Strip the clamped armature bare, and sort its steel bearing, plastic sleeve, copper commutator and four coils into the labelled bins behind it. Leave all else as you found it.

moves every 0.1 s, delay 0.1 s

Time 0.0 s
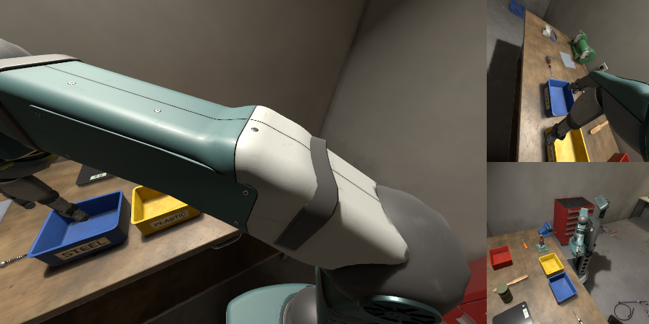C539 R420562297500600500403500526096t515488623i521606624m504606625e531537272

hold
Rm500498500
Ri498500500m500481499
Ri496500500m500456485
Ri495500500m501445462
Rm502459456
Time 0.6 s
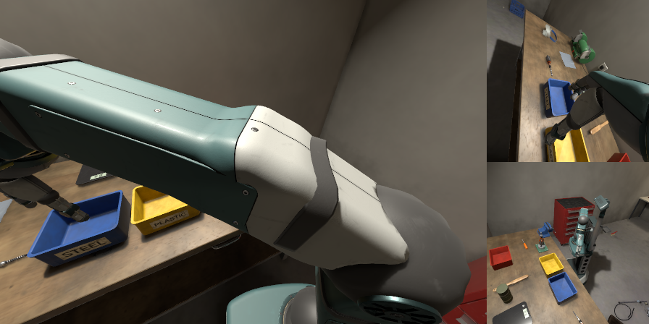C539 R420562297500600500403500526086t515488623i518605624m504573618e531537272

Ri498500500
hold
Rm501498493
Rm500500495
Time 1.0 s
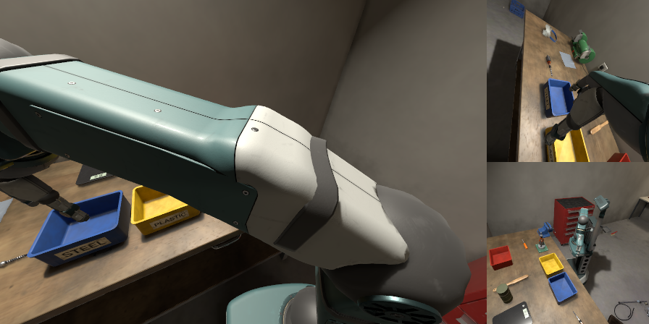C539 R420562297500600500403500526071t515488623i516605624m506543578e531537272

R500498500
R500493500e500493500
R500487500e500486500
R501481500e500481500
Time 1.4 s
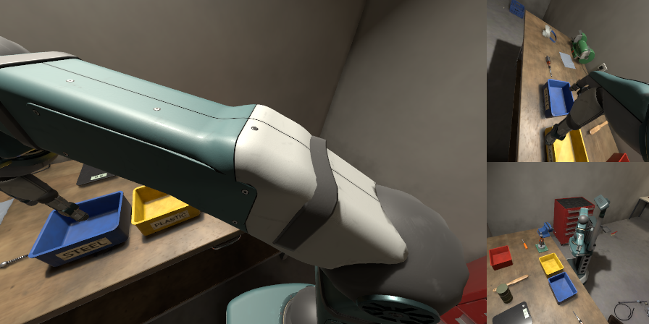C539 R420562297500600500403500526072t515488623i516605624m506544575e530537272

R501476500e499480500
R500474500e498479500
R500477500e499479500
R500479500e500479500
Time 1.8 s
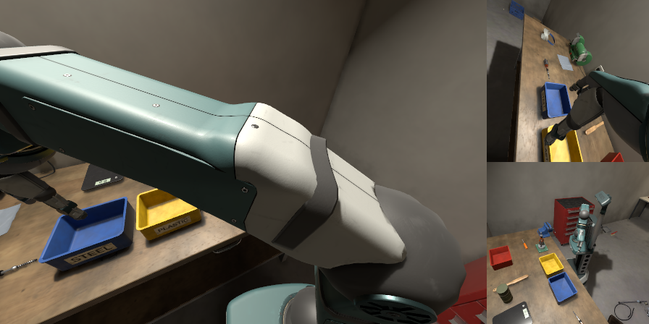C539 R420560297500600500403500526072t515488623i516605624m506544575e530537272

R500480500e500479500
R500480500e500479500
R500480500e500479500
R500478500e500479500
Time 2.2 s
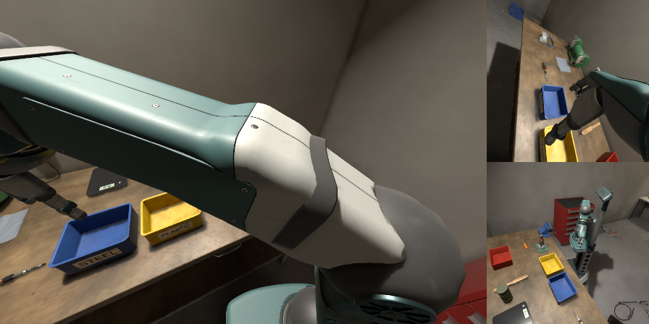C539 R420561297500600500403500526072t515488623i516605624m506544575e530537272

R500479500e500479500
R500480500e500479500
R500480500e500479500
R500479500e500479500
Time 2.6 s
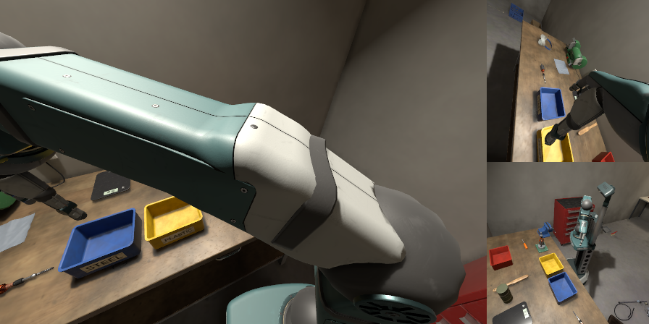C539 R420561297500600500403500526072t515488623i516605624m506544575e530538272

R501482500e501479500
R501487500e502481499
Re502489500
hold
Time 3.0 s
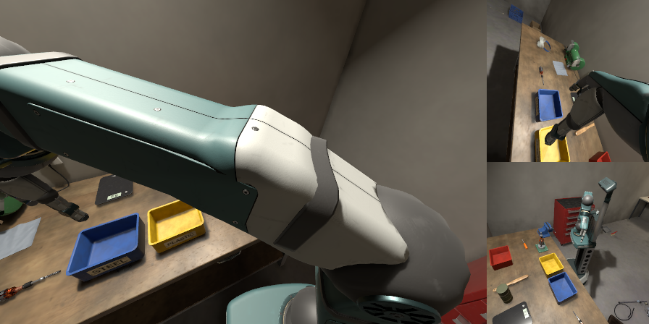C539 R420562297500600500403500526072t515488623i516605624m506544575e530538272

hold
hold
R500499500
R500499501t500503501i500497501
R505503507500503500500t500512501i499489501
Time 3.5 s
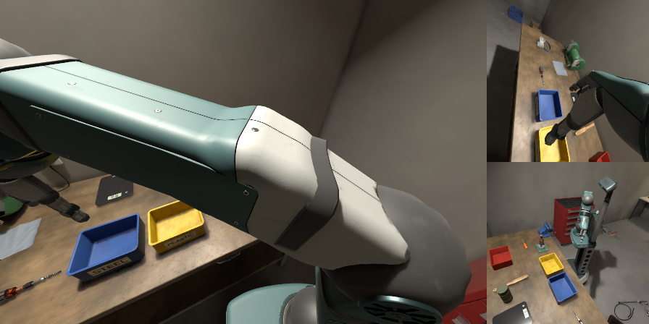C539 R420562297500600500403500526072t515488623i516605624m506544575e531537272

R512508516499506501500t500511501i499489501
R518512529498510502500t500513500i500487500
R521515539498514502500t500511500i500488500
R522517545497516503500t500512500i500487500
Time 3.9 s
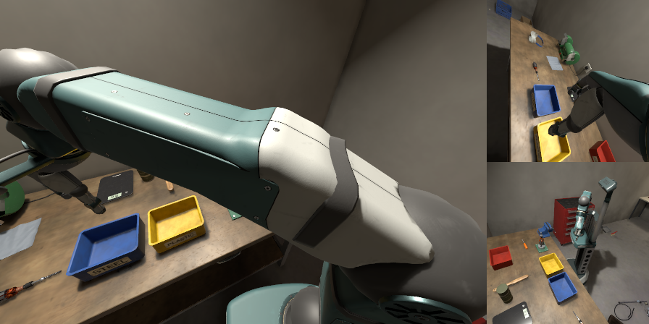C539 R425566306498600498407499537050t515502624i515591625m506544575e535537271

R523517547497518504500t500514500i500487500
R524516545497518504500t500504500i500497500
R524515543497517504500t501519498i502482498m500500498
R524515541497517505500t500502500i500497500m501500500
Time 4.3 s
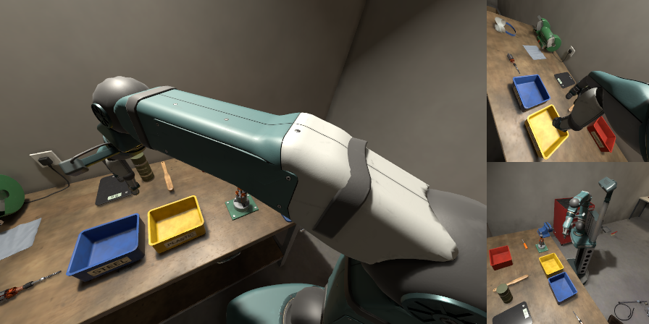C539 R435574326490599494422496562029t516516624i515576625m506544574e541536270

R525515538497517506500t500502500
R527515535497517506500m500500501
R527514533497517506500
R527515531497517507500
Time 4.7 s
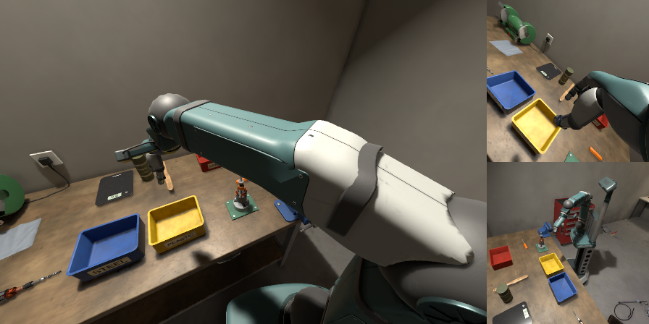C539 R444580339481598493438494578026t515518624i515575625m506544574e543536268

R528515529498517507500
R529515527498517507500
R530515526498517507500
R531516525498517507500
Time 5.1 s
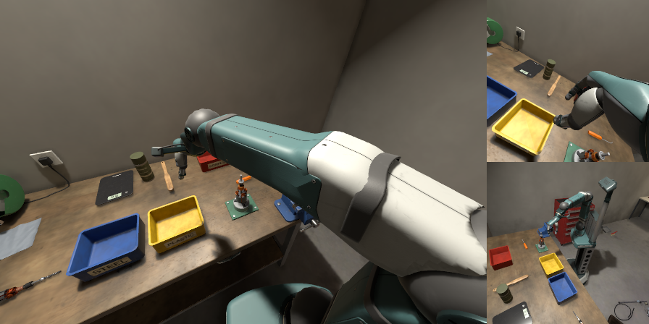C539 R454587350469595495461492592026t515518624i515575625m506544574e546536265

R532516523498517508500
R534517521498517508500
R535518520498516507500
R537519520499517507500
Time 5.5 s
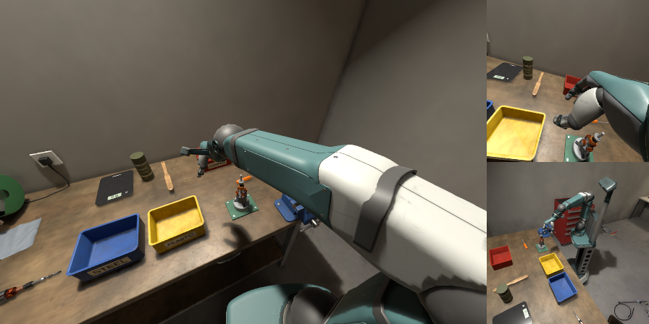C539 R467594360457590501485492599026t515518624i515575625m506544574e548537261

R539520520499517507500
R542522518499517507500
R544524516500517507500
R546525514500517506500
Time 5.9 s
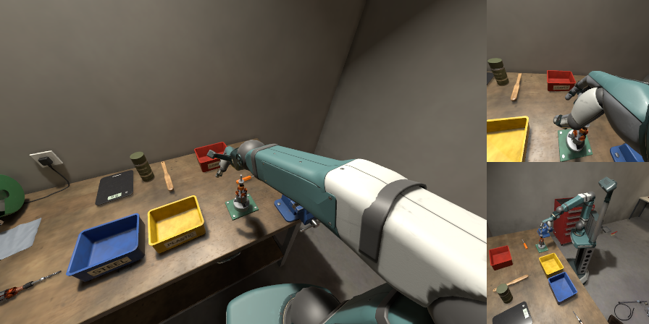C539 R483603368448585511511494599026t515518624i515575625m506544574e548537258

R548527513500517505500
R545528511500515505500
R540529509501513504500
R529525507501509502500
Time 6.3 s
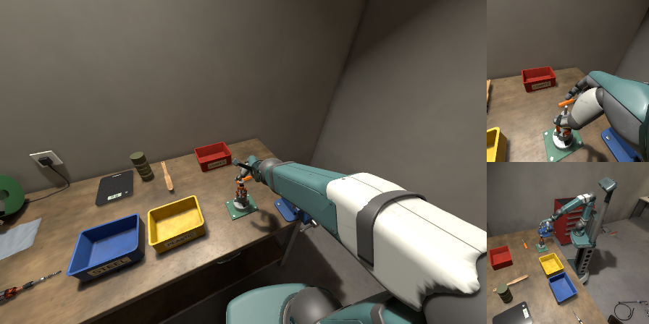C539 R502615373445579525536496593026t515518624i515575625m506544574e546537257

R516519506500505501500
R507512504
R503505501500501500500
R501500500
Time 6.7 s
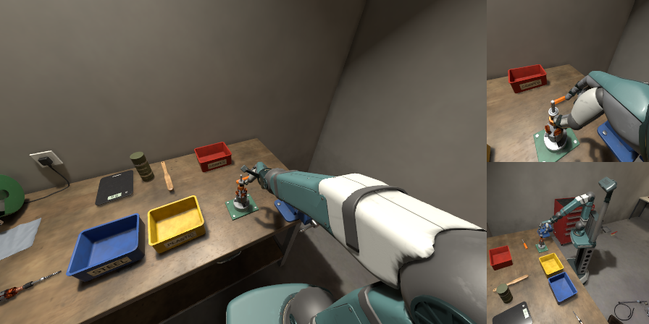C540 R506621375445579527541497591026t515518624i515575625m506544574e545537260

hold
hold
hold
hold
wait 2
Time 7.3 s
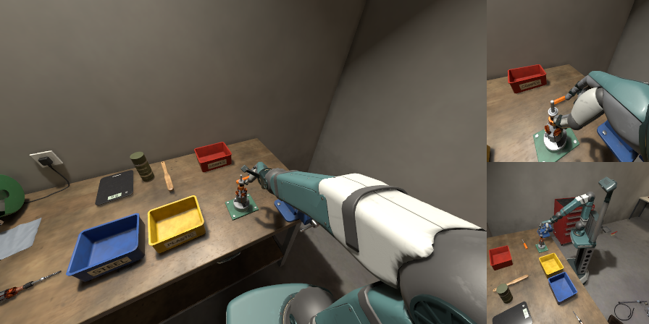C539 R506621375445579528541497591026t515518624i515575625m506544574e545537260

R494508503500499500500
R488516505500497500500t500501500
R488517506t500510499i501491499m500500499
R490513504500498500500t500503500i500497500m501500500
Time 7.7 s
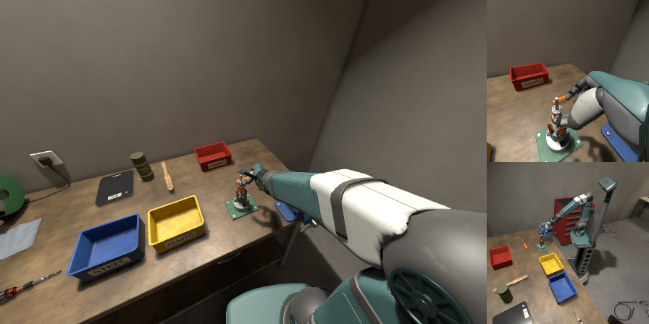C540 R503625376444579526538497592025t515519624i515575625m506544574e544536264

R493509502t500514498i501488498m500500499
R495506502500499500500t499497500i499502500m500500501
R497504502
Rt500493501i499506501
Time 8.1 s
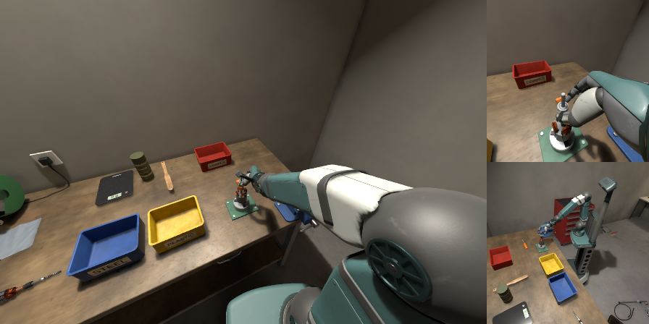C539 R501629378444579525537497593017t515524624i515570625m506543574e542536270

hold
Rt500505500i500497500
Rt500506500i500496500
Ri500496500
Rt500504500i500496500
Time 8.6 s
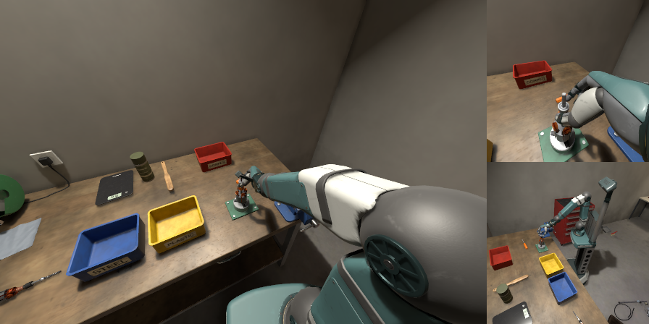C539 R501629378444579525537497593015t515526624i515569625m506543575e542536271

Rt500504500i500496500
Ri500496500
Rt500499500i500496500
R500500500i500496500
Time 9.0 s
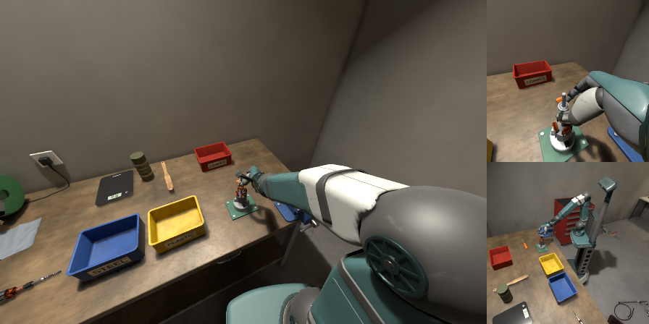C539 R501629378444579525537497593011t515528624i515564626m506543575e542536270

Rt501509498i501492498m500500499
Rt503530489i505473489m500500497
Rt506545476i509459475
Rt507548471i510455470m500500497
Rt507548471i511455469m500500497
Rm500500497
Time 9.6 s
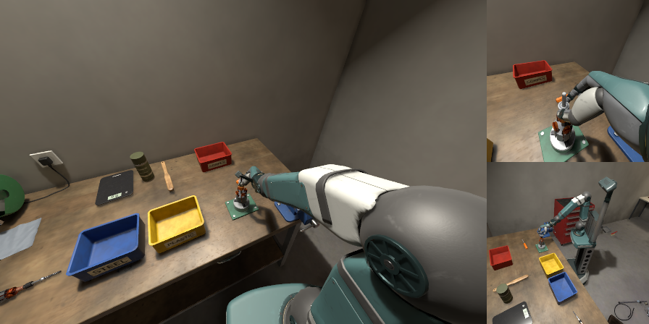C539 R500629378444579525537497593006t515532624i515563625m506544571e542536271

Rm500500497
Rm500500497
hold
R500499501m500500497
R500496501
R501492501m500500497
